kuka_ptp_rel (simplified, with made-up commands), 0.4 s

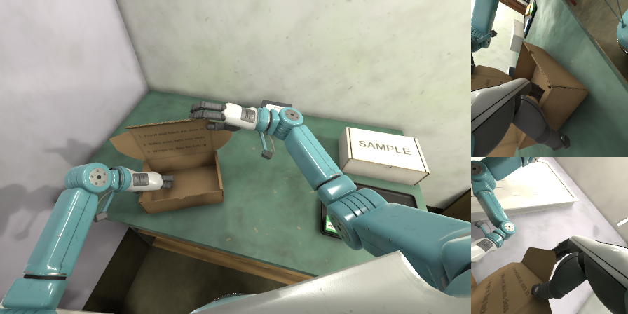R joints 31 11 -13 71 117 -66 -114, 538 -47 232, 48 81 -35, -23 50 84, 61, tips 18 11 125, 20 88 125, 4 86 125. L joints 24 15 -21 84 45 -67 -84, 511 144 24, 45 10 -89, 0 99 11, 81, tips 15 1 124, 20 -97 125, 4 -94 126. Torso joints 406. Base. Head -15 52. Camera 109 -19 616, 60 -16 -79, -26 -97 0

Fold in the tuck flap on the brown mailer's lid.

R: PTP_REL {A1 2.50, A2 -1.10, A3 0.06, A4 -8.82, A5 -0.45, A6 -10.30, A7 -17.92}
R: GRIP(55.2)
R: SET_thumb({thumb_x 1.5, thumb_y 1.7, thumb_z -0.1})
R: SET_index({index_x -0.1, index_y -4.1, index_z -0.2})
R: SET_middle({middle_x 0.2, middle_y -0.5, middle_z 0.0})
L: GRIP(79.3)
